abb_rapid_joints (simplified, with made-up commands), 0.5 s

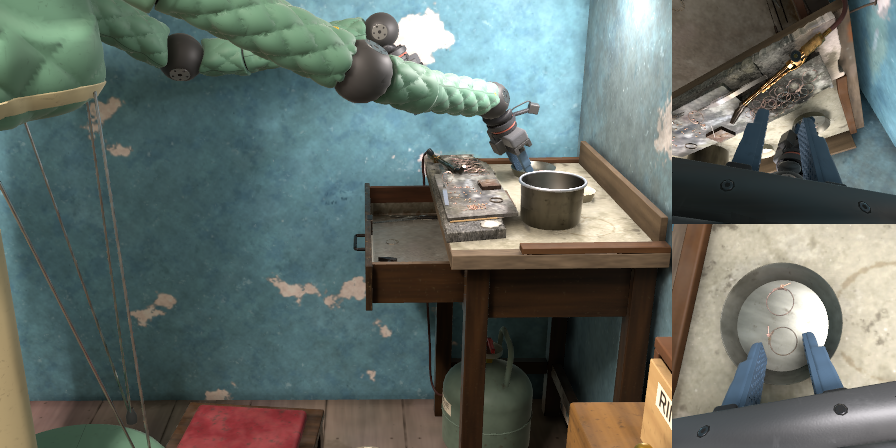R joints 58 26 -60 40 40 -52 -139, 1090 -443 19, 46 -19 -87, -38 -92 0, 36. L joints 56 0 -56 65 47 -71 -37, 937 -237 172, 27 -40 -88, 96 12 24, 30. Torso joints 825. Camera -528 -1504 575, 64 69 -34, 73 -68 -3
T_ROB_R: MoveAbsJ [57.5,26.1,-59.6,40.3,40.5,-52.3,-139.0], v10, fine, tool0;
T_ROB_R: g_MoveTo 36.2;
T_ROB_L: MoveAbsJ [55.5,-0.1,-56.1,64.7,46.9,-71.0,-36.6], v10, fine, tool0;
T_ROB_L: g_MoveTo 30.2;
Set_torso [824.8];

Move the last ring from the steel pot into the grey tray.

T_ROB_R: MoveAbsJ [57.5,30.9,-60.4,50.8,39.8,-57.7,-134.2], v100, fine, tool0;
T_ROB_R: g_MoveTo 60.2;
T_ROB_L: MoveAbsJ [55.5,-0.1,-56.2,64.8,46.8,-71.0,-36.5], v10, fine, tool0;
Set_torso [825.7];
